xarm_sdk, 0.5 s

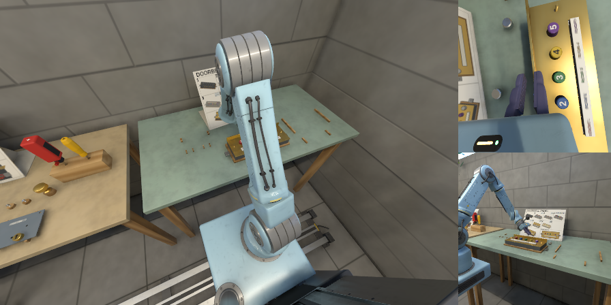R 493 -178 87, 3 -70 -71, -100 -5 1, 14. Base. Camera 10 157 615, 57 -23 -79, -38 -93 0
arm.set_servo_cartesian([492.6, -177.6, 87.1, 179.1, -44.6, -86.7])
arm.set_gripper_position(165)
base.move(0.0, 0.0, 0.0)

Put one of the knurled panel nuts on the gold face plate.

arm.set_servo_cartesian([506.1, -199.6, 87.0, 179.2, -38.6, -56.2])
base.move(0.0, -0.2, 0.0)
